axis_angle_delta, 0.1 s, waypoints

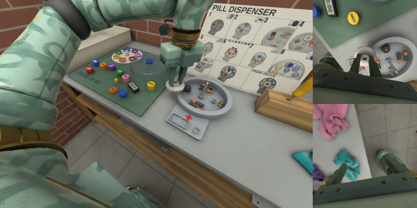R 360 -523 218, 0 0 -100, -100 -1 0, 110. L 525 139 102, -2 1 -100, 79 -61 -2, 24. Base. Head 32 50. Camera 238 41 329, 54 34 -77, 53 -85 0

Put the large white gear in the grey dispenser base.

right position: 0.0 0.0 0.0; rotation: 0.54 0.79 -0.28 0.2
left position: 5.9 -8.0 2.6; rotation: -0.39 -0.92 0.11 0.6; gripper: 0.0
base: 0.0 0.0 0.0
head: -0.7 0.2
